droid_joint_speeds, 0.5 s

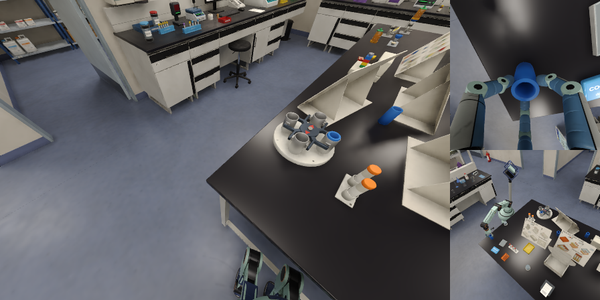R joints 92 51 49 12 81 -28, -16 -659 86, 0 1 -100, 42 -91 -1, 41, tips 0 -29 147, 25 15 147, -25 14 147. Torso joints 128. Base. Head 23 53. Camera 56 239 549, 55 23 -80, 39 -92 0

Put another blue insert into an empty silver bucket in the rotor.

[0.01, -0.01, -0.12, 0.00, 0.13, 0.01, 0.82, 0.000, 0.017, -0.009, -0.020, -0.011, -0.013, 0.020, -0.011, -0.013, 0.000, 0.000, 0.000, 0.000, 0.00, 0.00]
